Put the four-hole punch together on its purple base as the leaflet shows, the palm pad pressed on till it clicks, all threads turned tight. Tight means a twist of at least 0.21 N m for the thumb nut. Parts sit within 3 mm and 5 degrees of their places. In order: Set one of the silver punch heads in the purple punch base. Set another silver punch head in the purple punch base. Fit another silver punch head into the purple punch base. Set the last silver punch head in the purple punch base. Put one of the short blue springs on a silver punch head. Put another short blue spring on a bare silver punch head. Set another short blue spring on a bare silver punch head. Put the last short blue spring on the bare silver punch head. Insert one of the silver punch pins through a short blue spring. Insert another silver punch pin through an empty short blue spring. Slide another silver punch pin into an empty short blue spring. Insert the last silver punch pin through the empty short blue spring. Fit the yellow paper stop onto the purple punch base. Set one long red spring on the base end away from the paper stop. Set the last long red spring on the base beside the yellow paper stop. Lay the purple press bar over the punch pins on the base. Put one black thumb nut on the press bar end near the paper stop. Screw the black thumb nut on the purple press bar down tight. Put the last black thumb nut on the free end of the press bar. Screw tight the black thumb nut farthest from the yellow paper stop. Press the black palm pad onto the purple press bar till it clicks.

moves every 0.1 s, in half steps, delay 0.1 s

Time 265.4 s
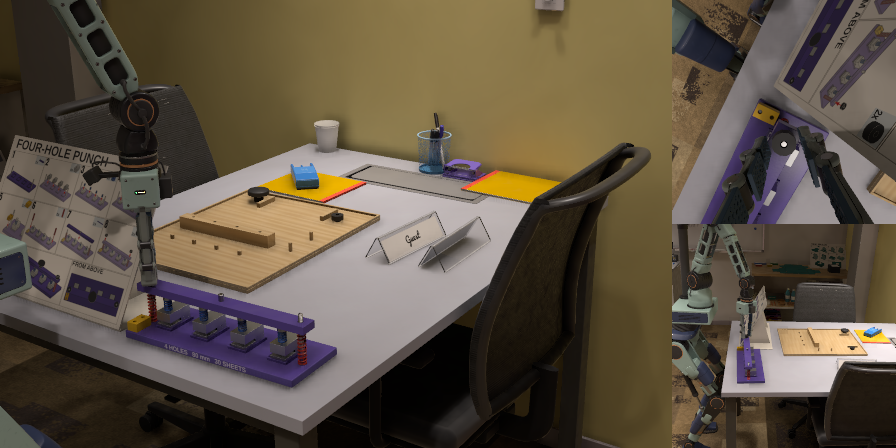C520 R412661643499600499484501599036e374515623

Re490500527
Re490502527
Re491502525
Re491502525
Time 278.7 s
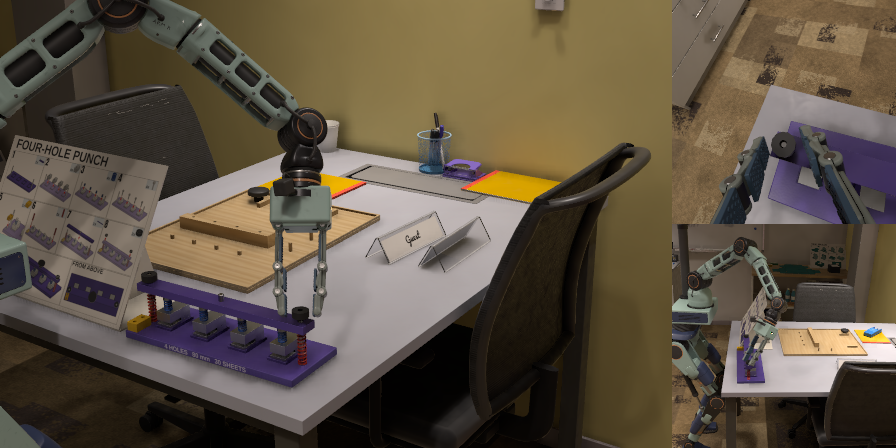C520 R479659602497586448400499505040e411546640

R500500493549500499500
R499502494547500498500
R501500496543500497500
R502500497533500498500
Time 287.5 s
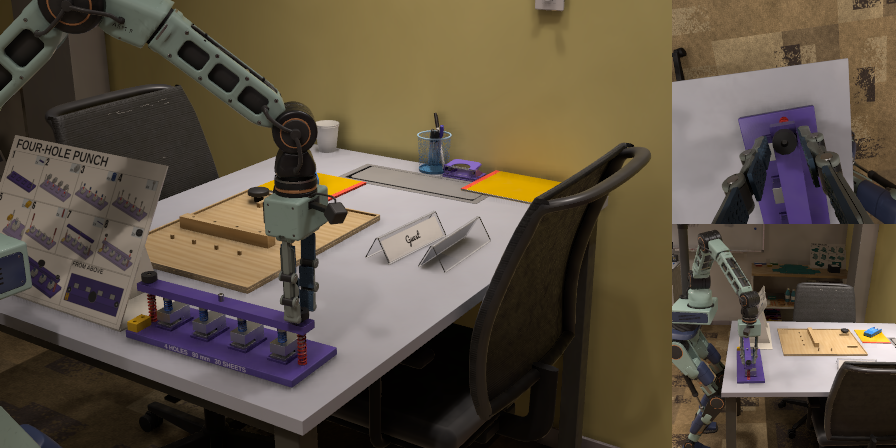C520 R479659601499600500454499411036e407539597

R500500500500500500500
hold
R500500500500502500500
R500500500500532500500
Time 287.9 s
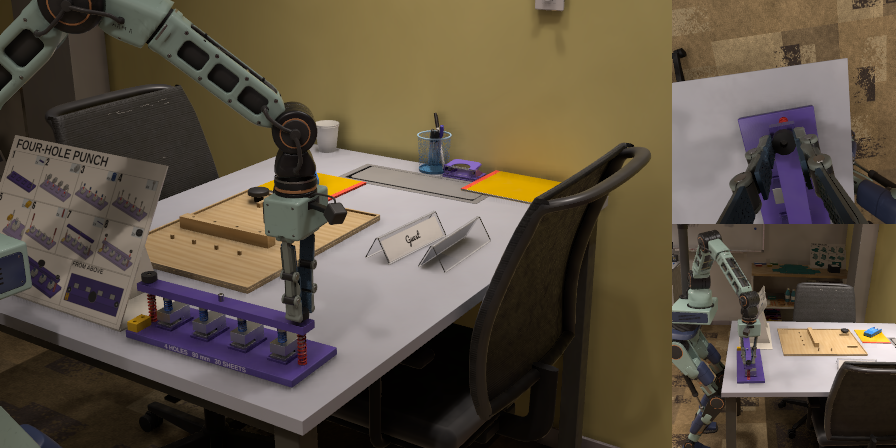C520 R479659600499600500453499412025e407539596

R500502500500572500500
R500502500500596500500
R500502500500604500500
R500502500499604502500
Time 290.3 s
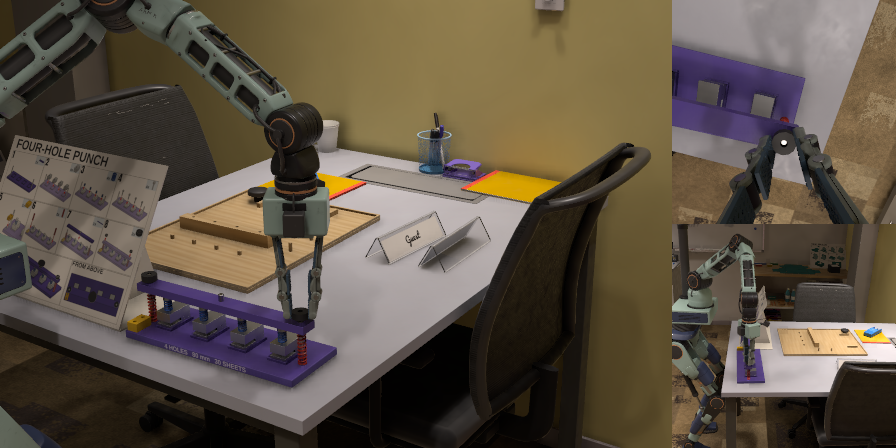C520 R479659601499600500599501483025e412546636

R498504499499604502500
R498504499497604501500
R497504498497602501500
R497504498499572502500e505522525
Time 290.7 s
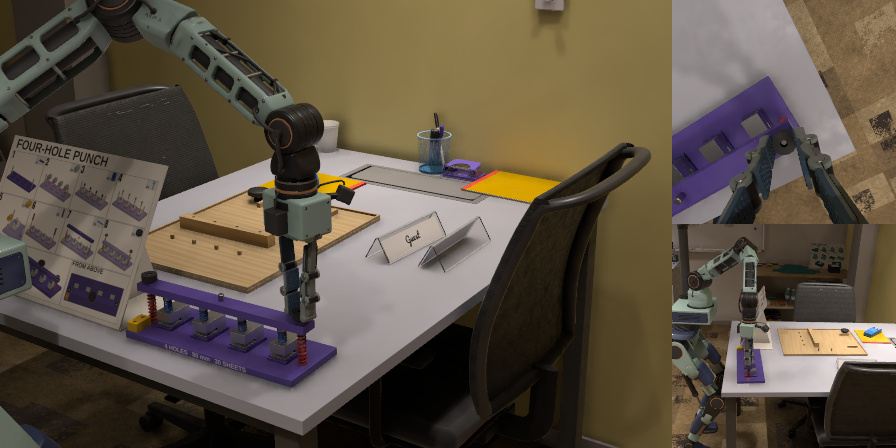C520 R479659601499600500558501419025e413550642

R498504499499532502500
hold
hold
R497504498499498502511
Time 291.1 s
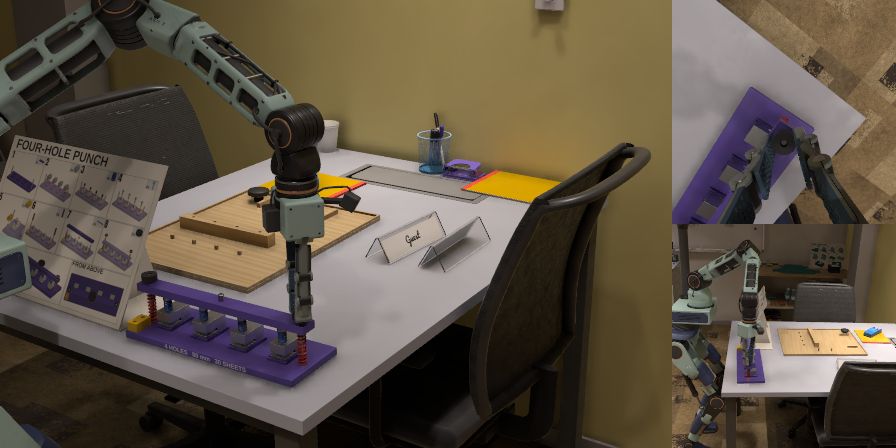C520 R479659601499600500528501404025e413553645

hold
hold
R502500501500500500500
R502500501500488500500
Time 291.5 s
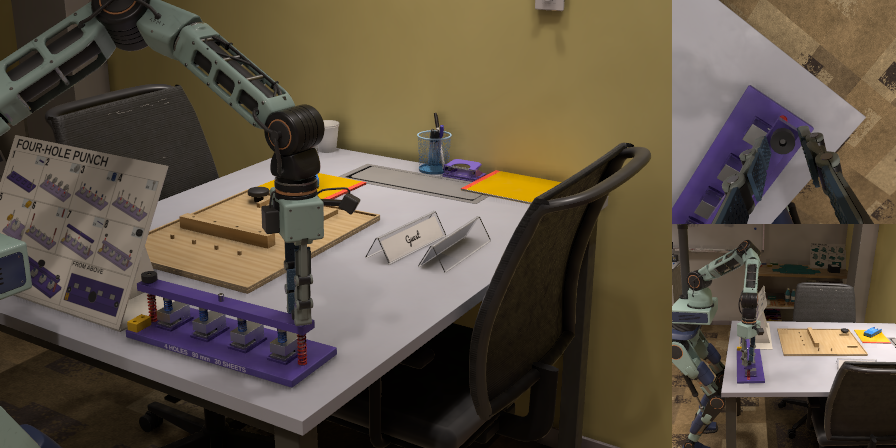C520 R478660600499600500529500404036e414553645

R500500500500448500500
R500498500500412500500
R500498500500398500500
R500500500502394501500
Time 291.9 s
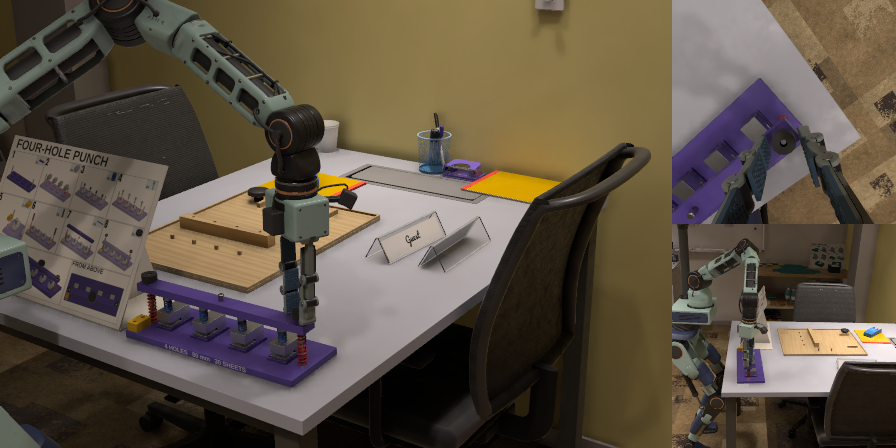C520 R479659600499600500560500420036e413550643

R501500498502396501500
R502500501503396499500
R500500500502398501500
R500498500500396500500
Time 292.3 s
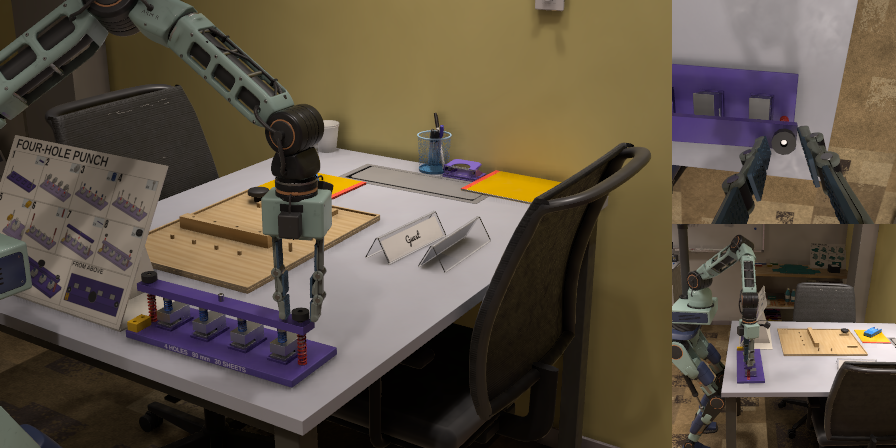C520 R479660601499600500599501487036e412546636

R500500500500394500500
R500500500502398501500
R500500500502398501500
R500498500502396501500e496490473
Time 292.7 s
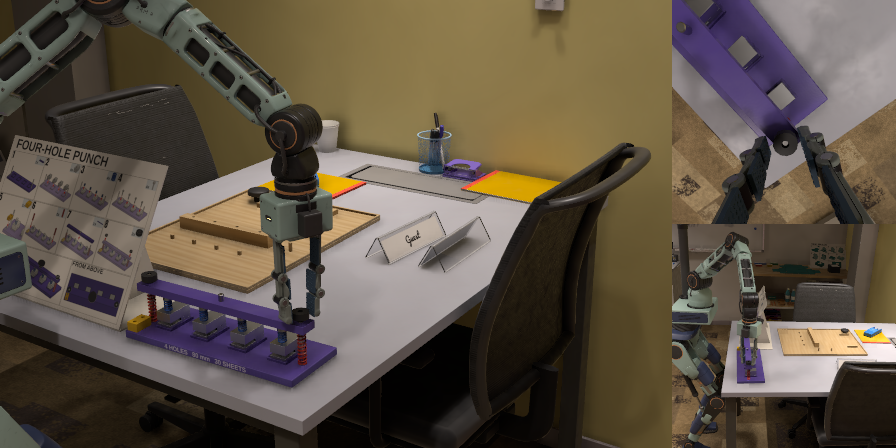C520 R478660600499600500580501560036e411542629

R499500502502396501500
R502500501500398500500
R501500498501398498500
R500500500502396501500
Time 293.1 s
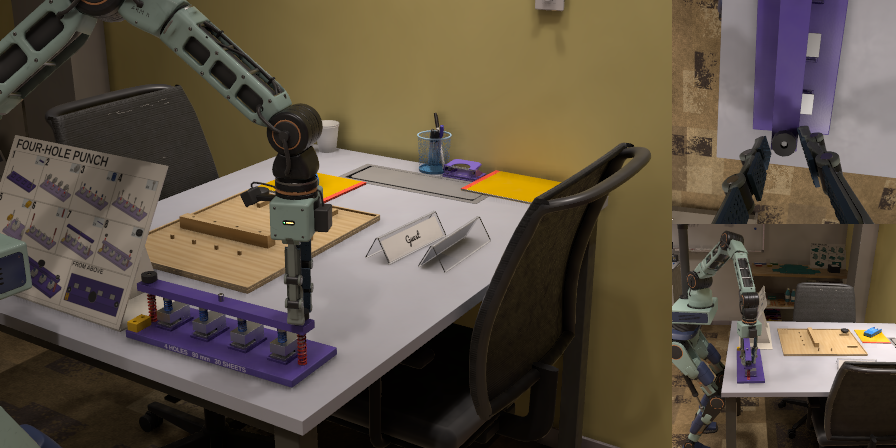C520 R479660600499600499513501599036e410540622

R500500500502396501500
R502500501500396500500
R500500500500396500500
R500500500500398500500
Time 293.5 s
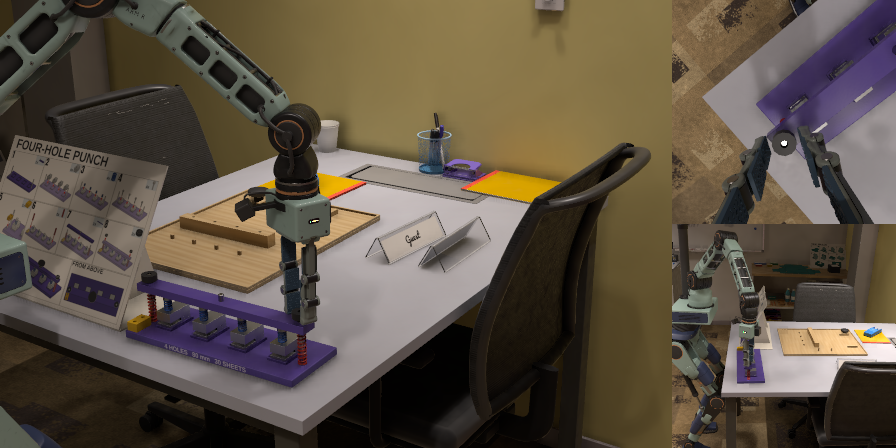C520 R479660600499600500438500579036e410539615

R500500500502396501500
R500500500502396501500
R500500500501396498500
R500500500501398498500
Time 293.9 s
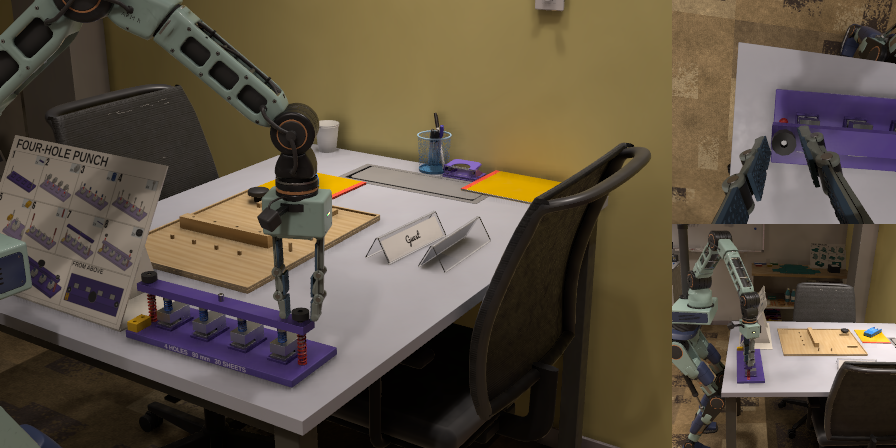C520 R479660600499600500401499512036e409538608

R500500500500396500500
R500500500500396500500
R500500500502396501500
R498500499502410501500
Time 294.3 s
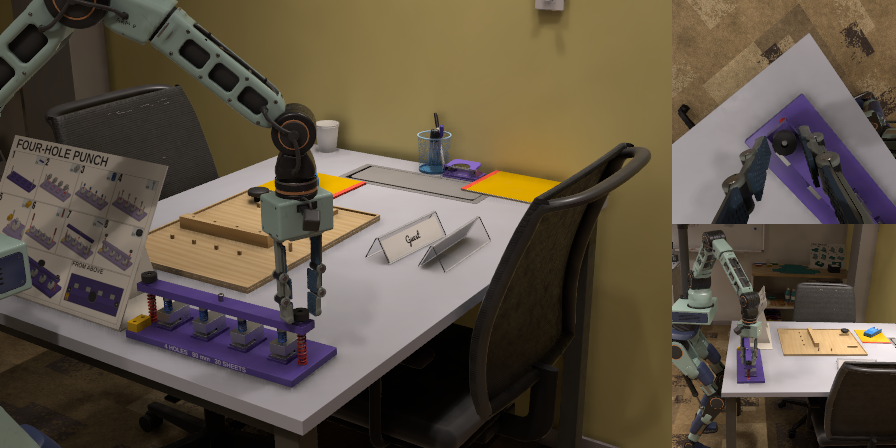C520 R479660601499600500421499438036e408539600

R500500500500450500500
R499500502500484500500
hold
hold
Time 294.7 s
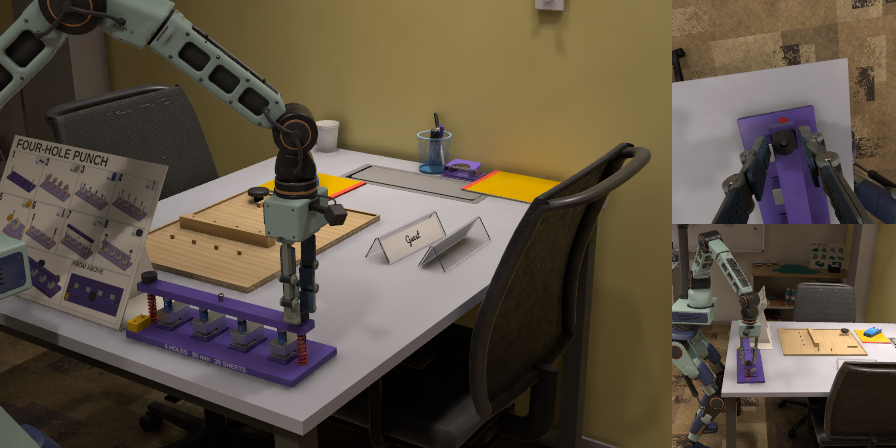C520 R479660601499600500454499411036e408539597

R501500498500502500481
hold
hold
hold
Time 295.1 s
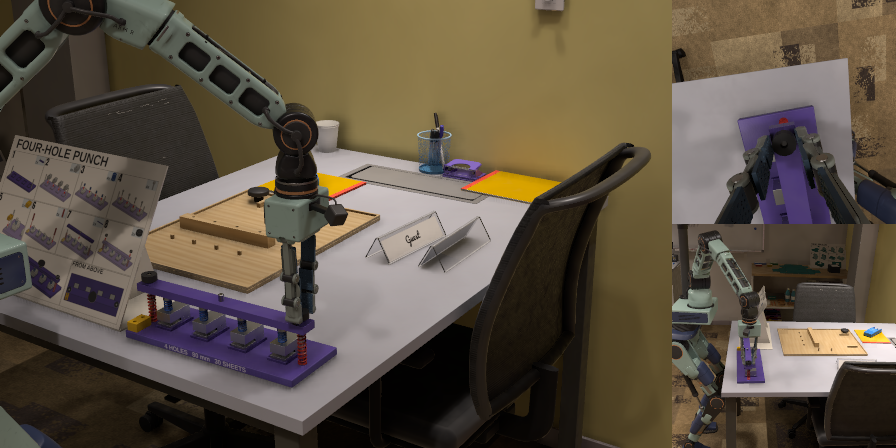C520 R479660600499600500453499412026e408539596

hold
hold
R499500502500512500500
R499500502500552500500
R499500502500588500500
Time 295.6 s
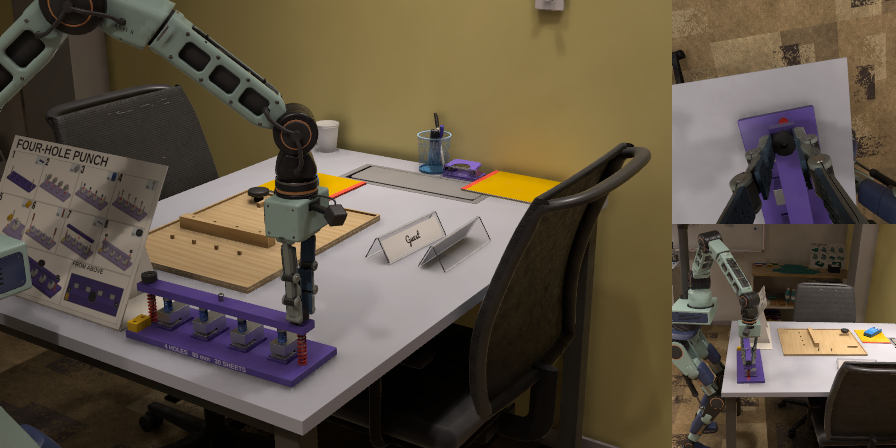C520 R479660600499600500450499414025e408539597

R499502502500600500500
R499502502500604500500
R499502502499604502500
R499502502499602502500
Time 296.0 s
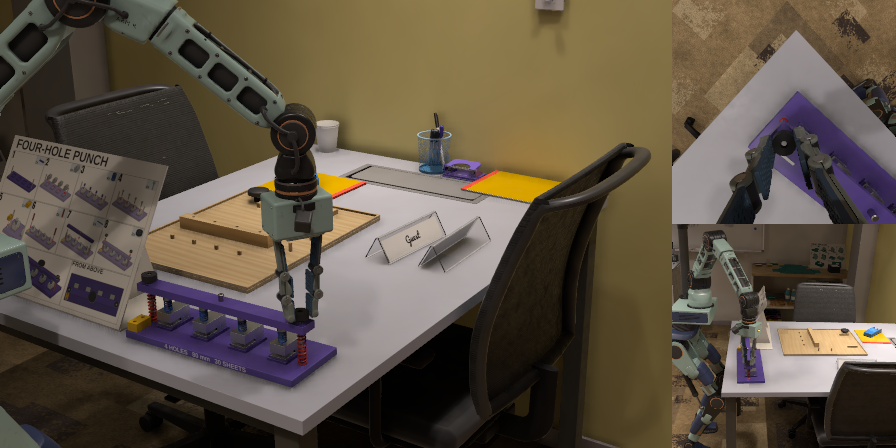C520 R479660600499600500405499468025e408538603

R499502502500604500500
R500502500500602500500
R500502500499604502500
R500502500499604502500e506506542
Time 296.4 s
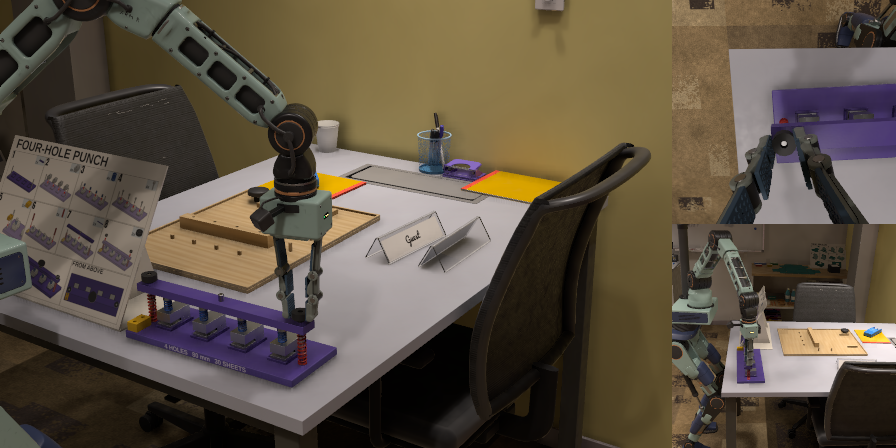C520 R479660600499600500410499544025e409538610

R500502500497602501500
R500502500497604501500
R500502500500602500500
R500502500500604500500
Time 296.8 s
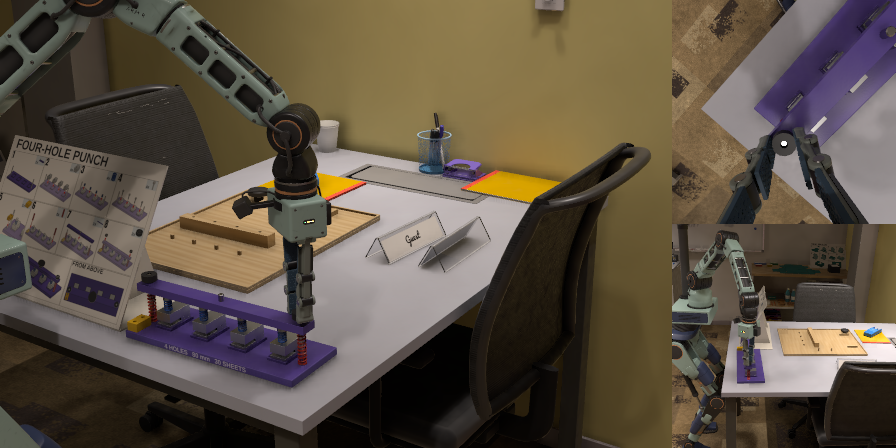C520 R479660600499600500468500595025e410539618

R500502500499604502500
R500502500497604501500
R501502498498604499500
R499502497498604499500
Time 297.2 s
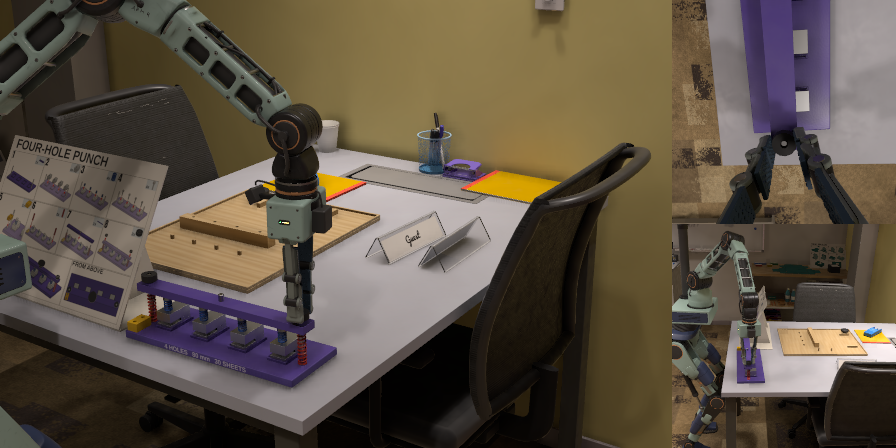C520 R479660601499600500545500589025e411541625

R499502497497604501500
R499502497497604501500
R499502497497604501490
R499502497497604501500
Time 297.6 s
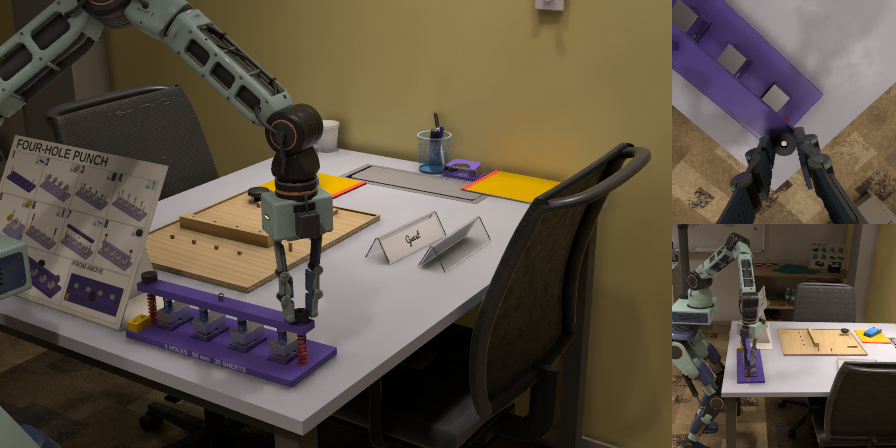C520 R479660601499600500595501532025e412544632

R498502496497602501500
R498502496497604501500
R497502498497604501500
R497504498497604501500
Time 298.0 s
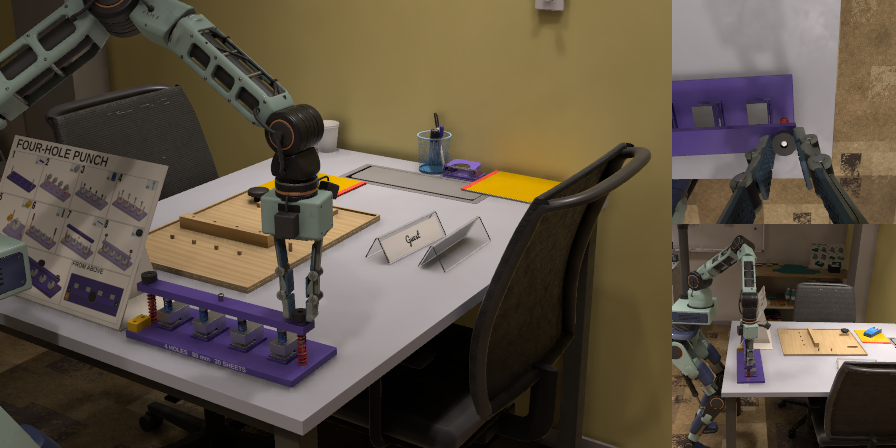C520 R479660601499600501590501456025e412547638

R497504498497604501500
R497504498497590501500
R497504498499552502500
R497504498499516502500
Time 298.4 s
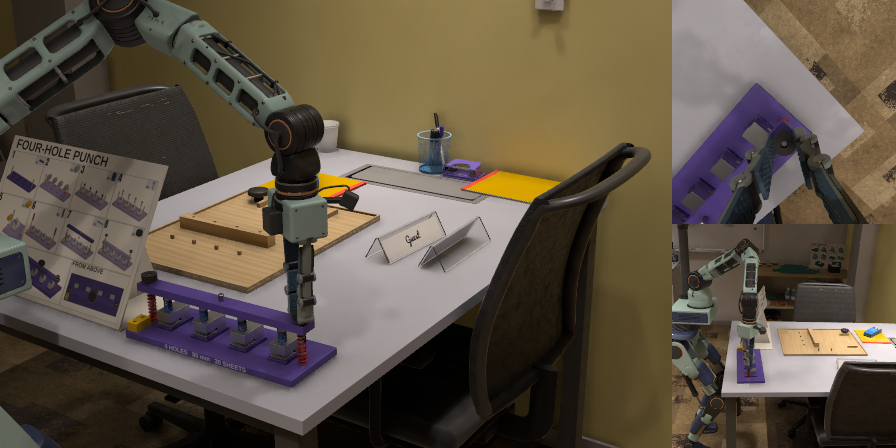C520 R479660601500600501536501407025e413552644

hold
hold
R500500500500500500500
hold
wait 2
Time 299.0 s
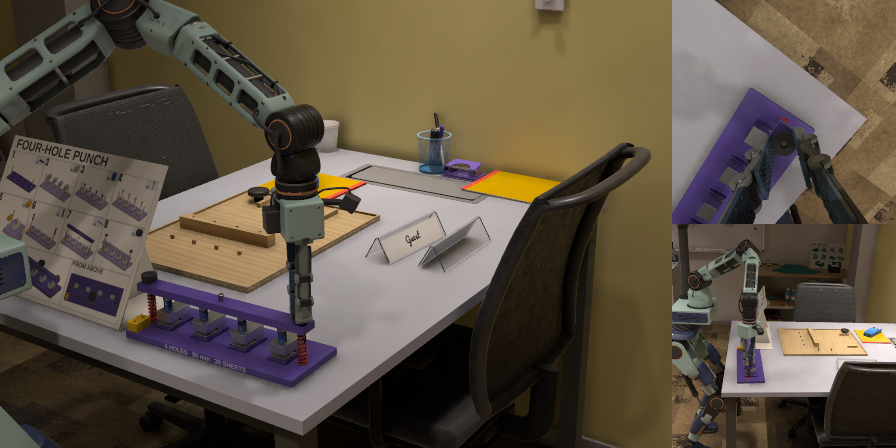C520 R479660601500600500528501404025e413552645

R500500500500500500511
hold
hold
hold
R500500500500492500500
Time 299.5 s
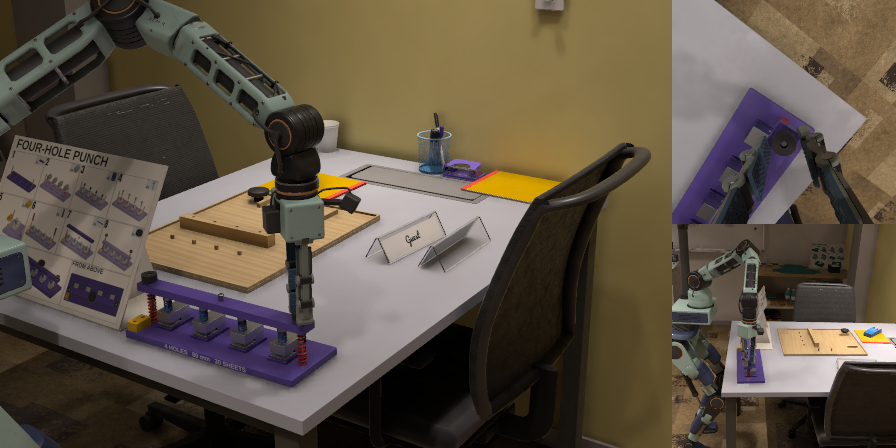C520 R479660601500600500528501404036e413552645

R498502499499456502500
R497502498499416502500
R498502499500400500500
R500500500502398501500
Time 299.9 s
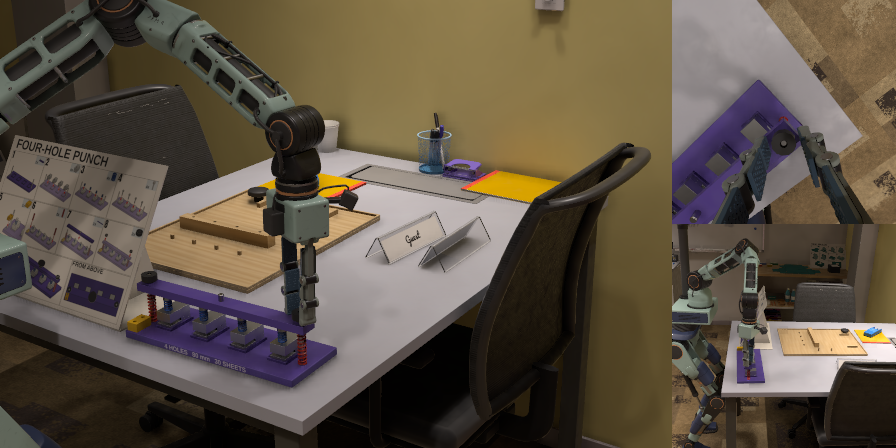C520 R479660601499600500558500418036e413550642

R500500500502396501500
R500498500500396500500
R500500500500398500500
R500500500502396501500
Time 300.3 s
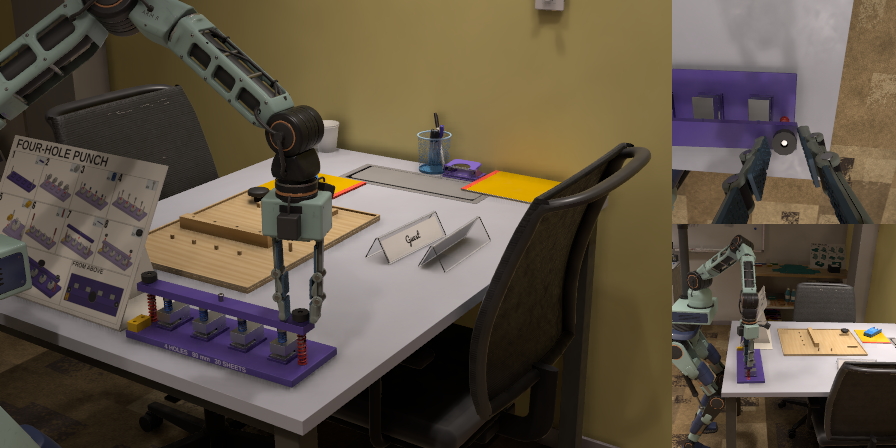C520 R479660600499600499599501483036e412546636

R501500498502396501500
R500498500502396501500
R500500500502398501500
R502500501501396498500
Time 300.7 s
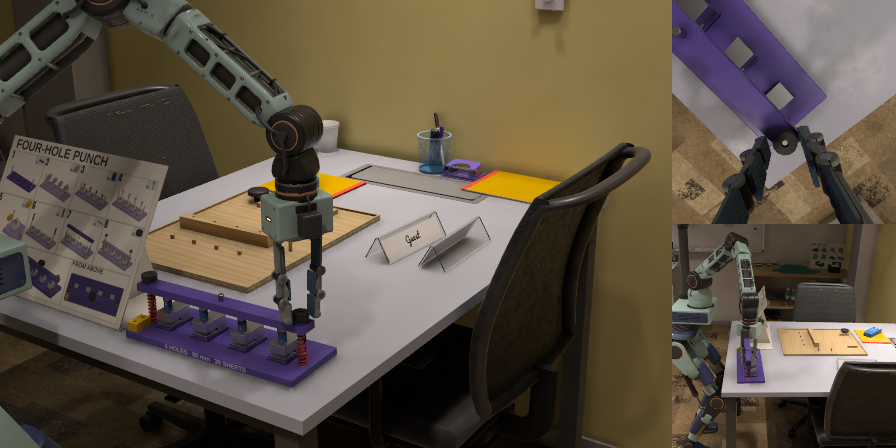C520 R478660600499600500582501558036e411542628

R500500500501396498500e496490473
R500498500502396501500
R500500500502396501500
R500500500500398500500
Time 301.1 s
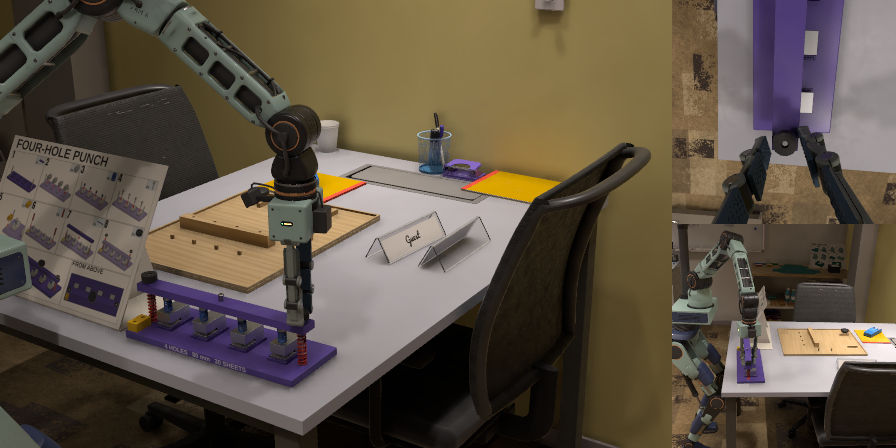C520 R479660600499600500517500599036e410540622

R499500502500398500500
R502500501500396500500
R501500498500398500500
R500498500500398500500
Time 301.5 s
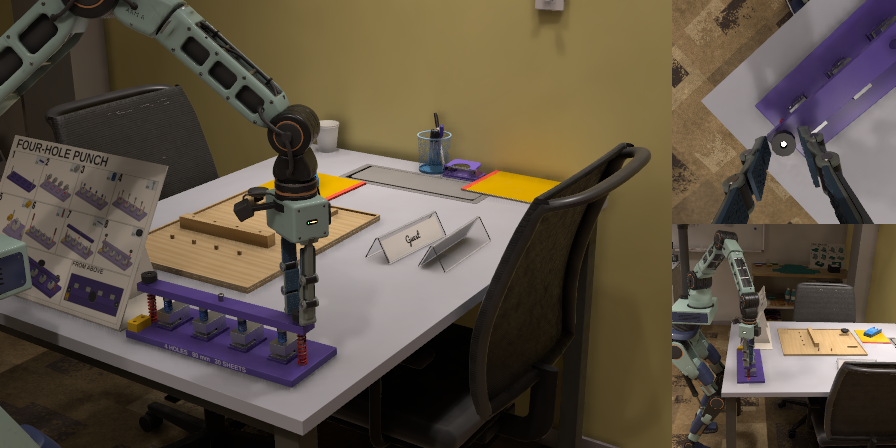C520 R479660601499600500442500582036e410539615

R500498500502396501500
R500500500502396501500
R500502500500396500500
R499500502500398500500
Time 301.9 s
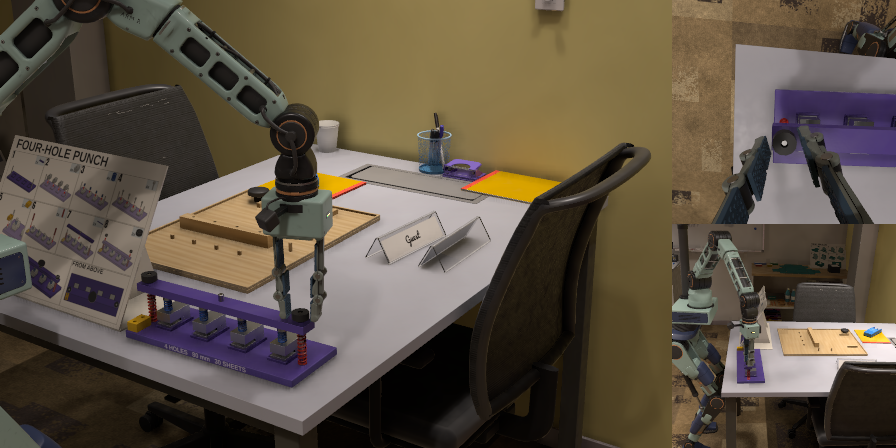C520 R479660600499600500401499516036e409538607

R500500500502396501500
R501500498502396501500
R500500500501396498500
R499500502501404498500
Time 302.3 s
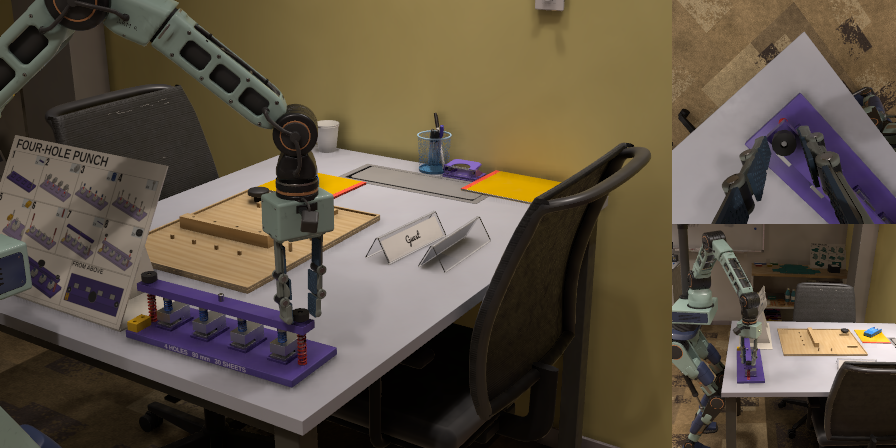C520 R479660600498600500418498442036e408539600

R500500500500442500500
R500500500500478500500
R500500500
hold
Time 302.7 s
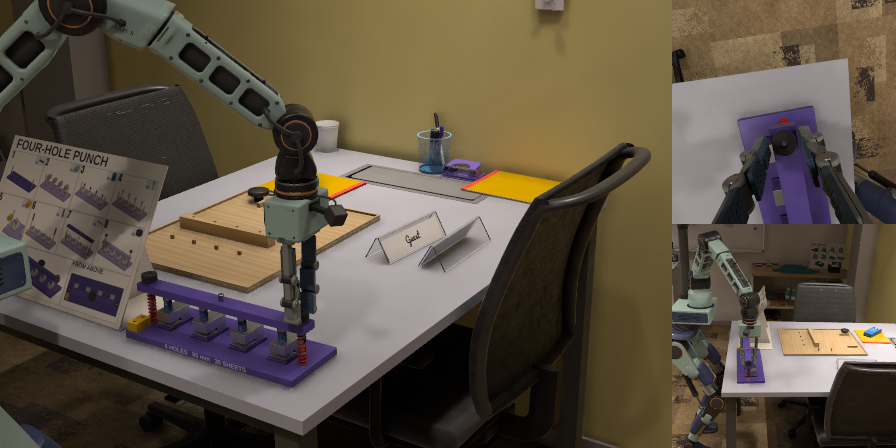C520 R479660600499600499454499411036e408540596

R500500500500502500481
hold
hold
hold
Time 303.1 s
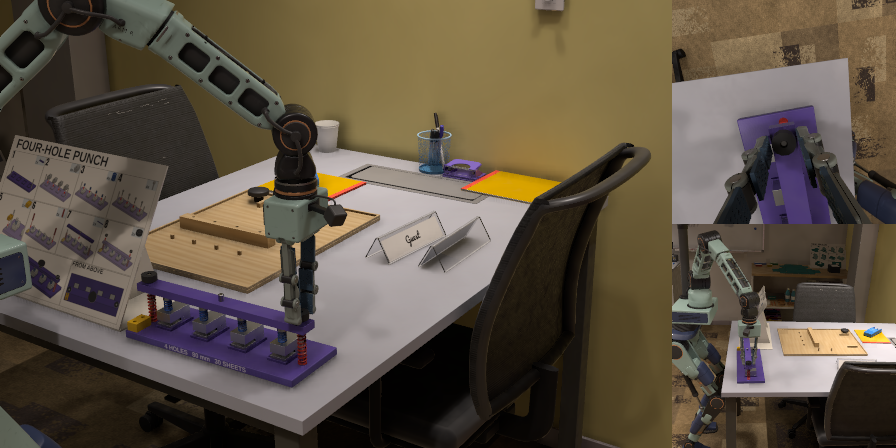C520 R479660600499600500453499412027e408539596

R500500500500508500500
R500500500500544500500
R500500500500582500500
R500500500500600500500
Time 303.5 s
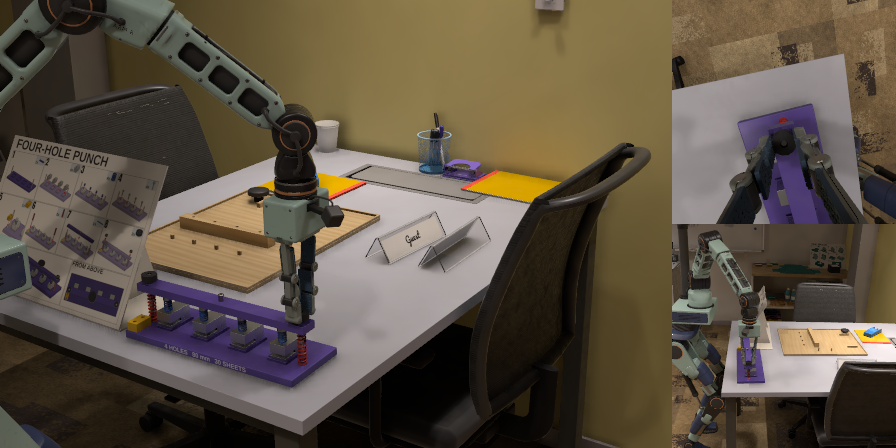C520 R479660600499600500441499419025e408539597

R500502500500604500500
R500502500500604500500
R500502500500604500500
R500502500500602500500
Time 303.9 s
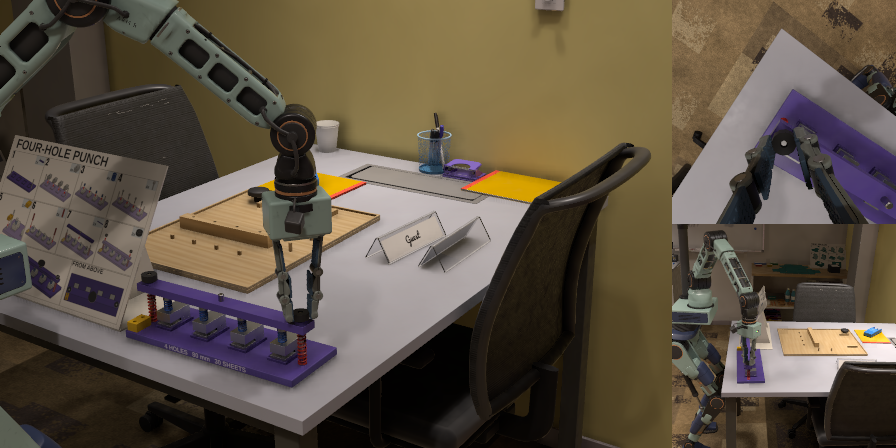C520 R479660600499600500401499483025e408538604

R500502500499604502500
R500502500499604502500
R500502500499604502500
R500502500499604502500
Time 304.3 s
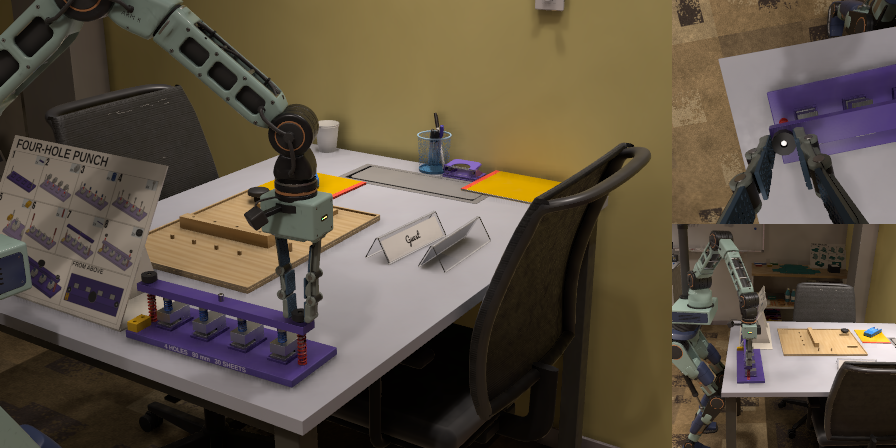C520 R479660600499600500418499558025e409538611

R498502499499602502500
R498502499499604502500
R498502499497604501500
R498502499497604501500
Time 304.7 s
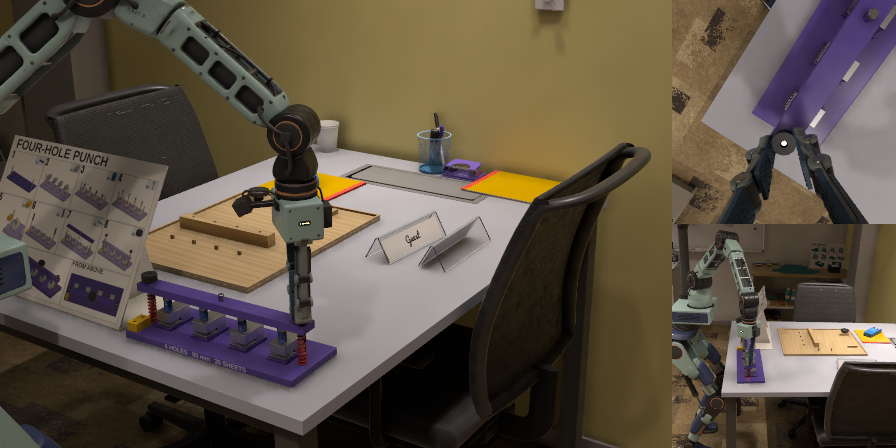C520 R479660601499600500483499599025e410539618

R498502499497604501500
R498502499497602501500e507514540
R498502499497604501500
R498502499497604501500
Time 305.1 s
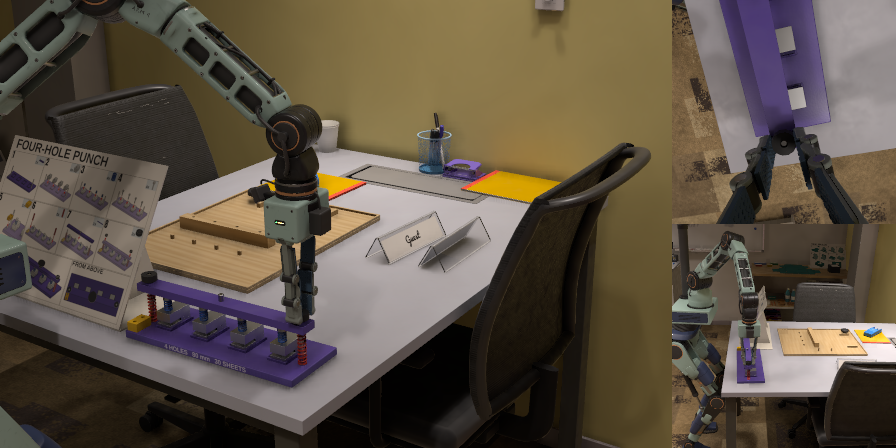C520 R479660601499600500558500582025e411541625

R498502499497604501500
R498502499497604501500
R498502499499604502500
R498502499499604502500
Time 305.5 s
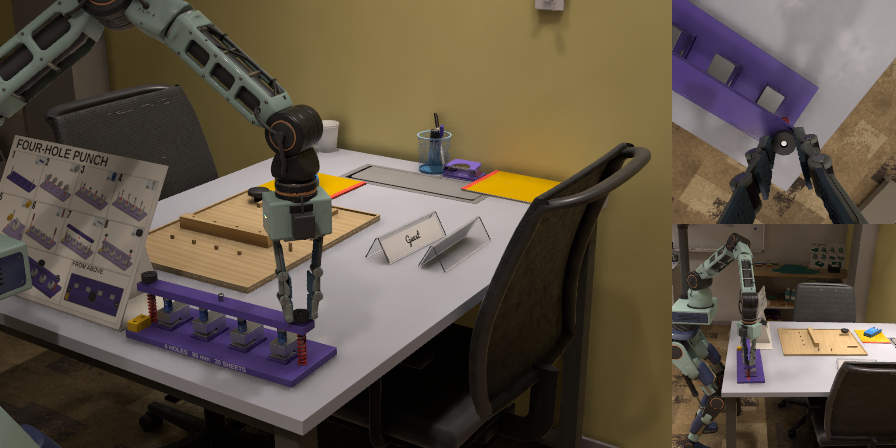C520 R479660601499600500599501516025e412544633

R498502499497604501500
R498502499497602501500
R498502499497604501500
R498504499497606501500
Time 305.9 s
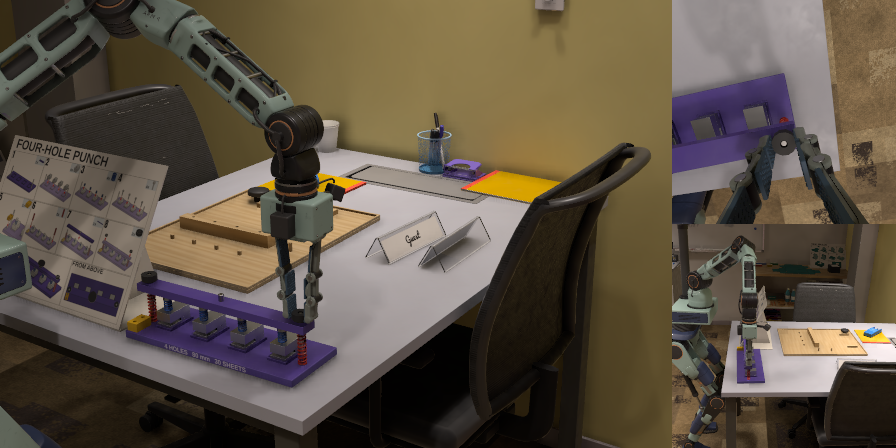C520 R479660601499600500582501442025e413548639

R498504499497598501500
R498502499499560502500
hold
hold
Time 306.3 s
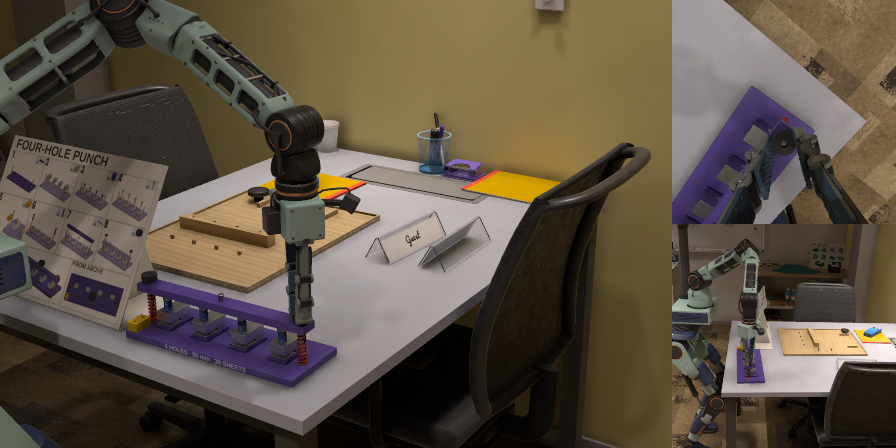C520 R479660601499600500529501404025e413552644

hold
R497502498500500500511
hold
R498502499
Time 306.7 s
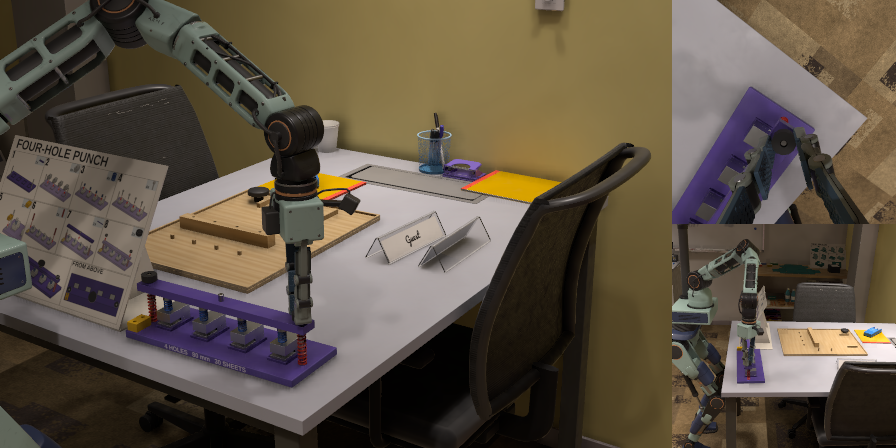C520 R478660600499600500528501404030e413552644

hold
R502500501499476502500e501502503
R502500501500434500500
R500500500500406500500
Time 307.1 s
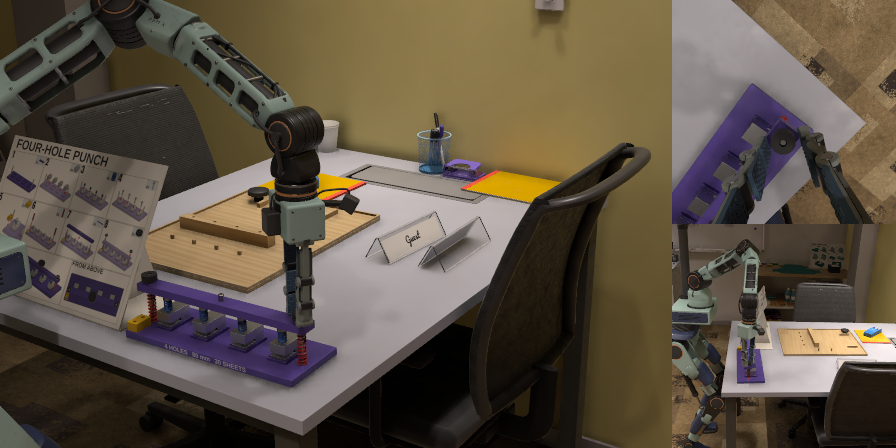C520 R479660601499600500542500409036e413552644

R501500498500398500500
R502498501502396501500
R500498500502398501500
R500498500501396498500
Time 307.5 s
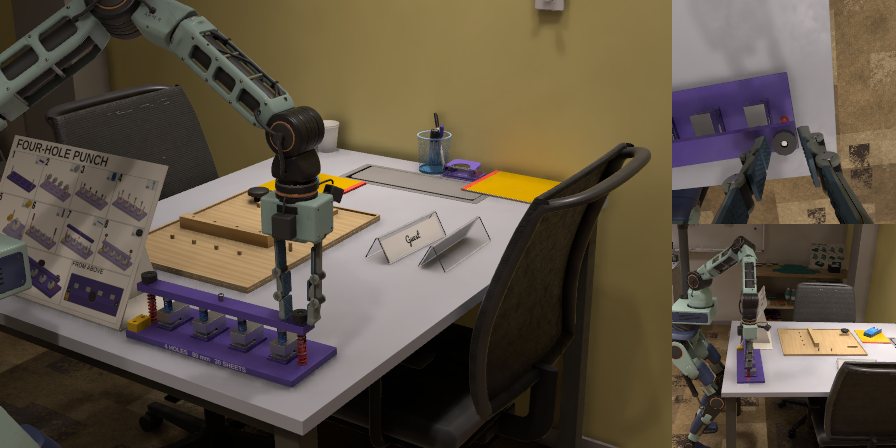C520 R479660601499600500593501463036e413548638

R500500500500396500500
R500500500502396501500
R502500501502396501500
R500500500500396500500
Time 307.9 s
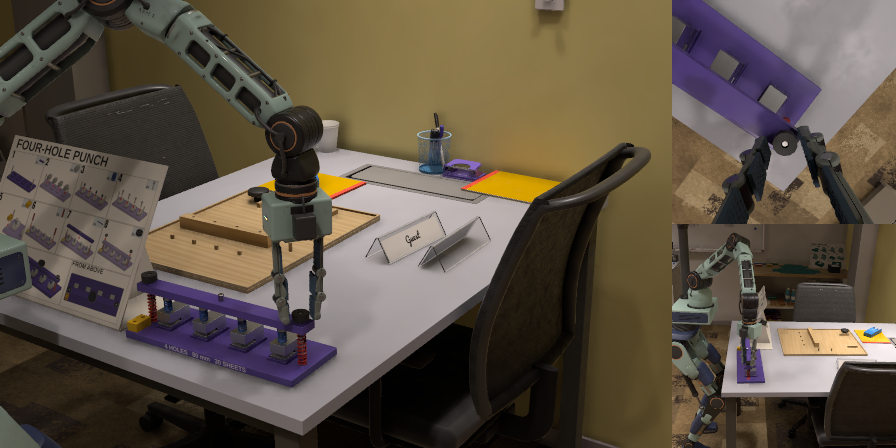C520 R479660600499600500592501540036e412544631

R500500500500396500500
R500500500502398501500
R501500498502396501500
R500498500502398501500e496494473
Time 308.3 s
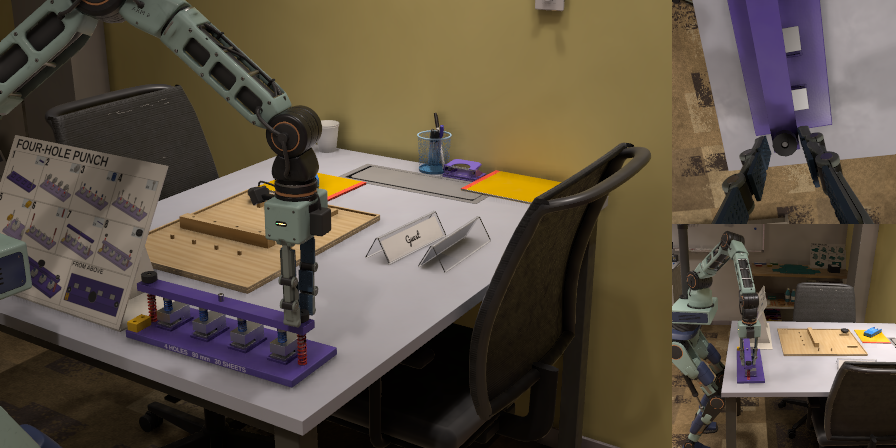C520 R479660600499600500536501593036e411541624

R500498500500396500500
R500500500500396500500
R500500500502398501500
R502500501502398501500
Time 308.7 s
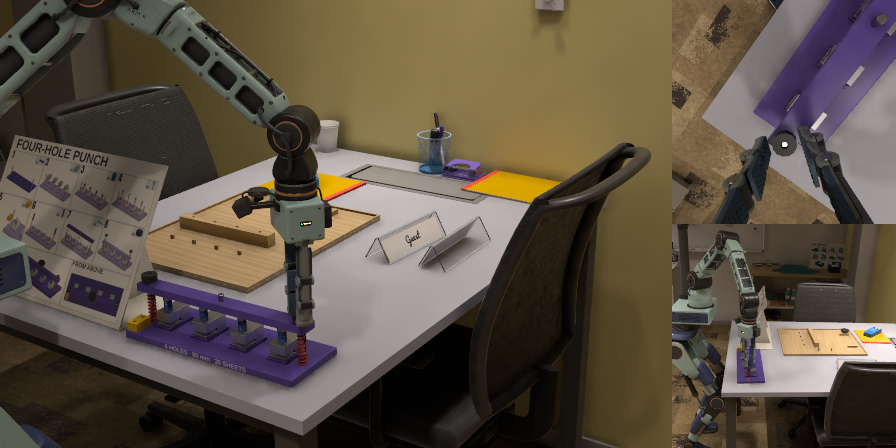C520 R478660600499600499459500591036e410539618

R502500501501398498500
R500500500501396498500
R498500499500396500500
R500500500502396501500
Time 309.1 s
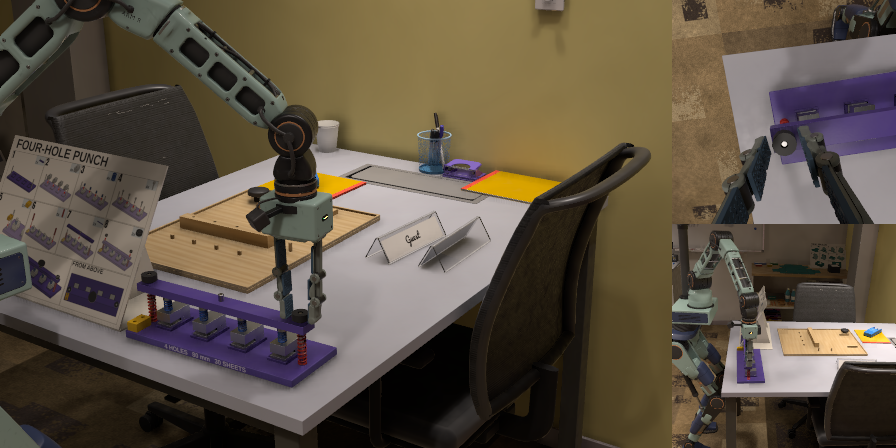C520 R479660600499600500407500536036e409538610

R499500502502396501500
R500500500500396500500
R500500500500398500500
R500500500500396500500
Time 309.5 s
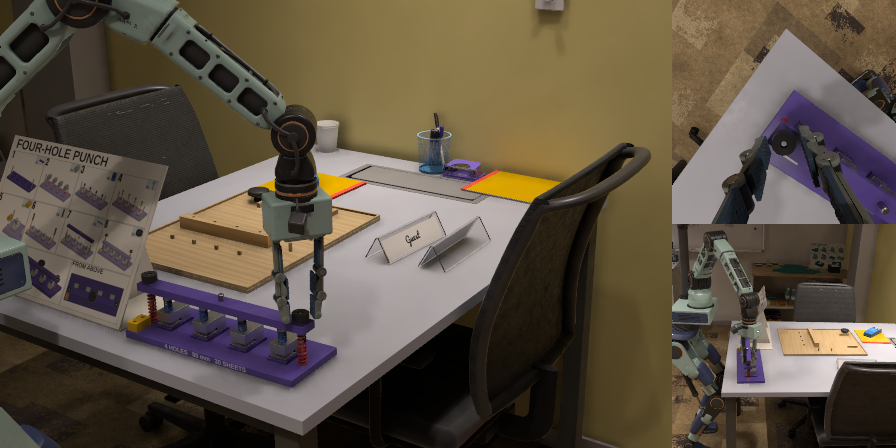C520 R479660600499600500409499459036e408539603

R500500500501396498500
R500500500501420498500
R500500500500462500500
hold
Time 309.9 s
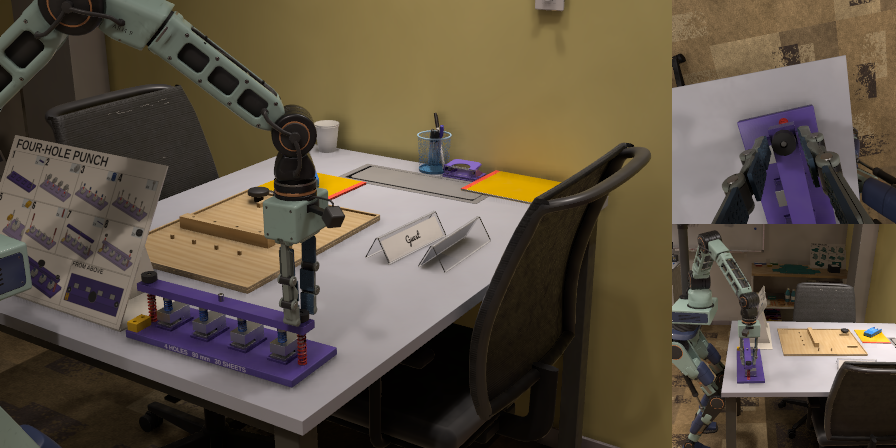C520 R479660600499600500452499412036e408539596

hold
hold
R500500500500500500481
hold
hold
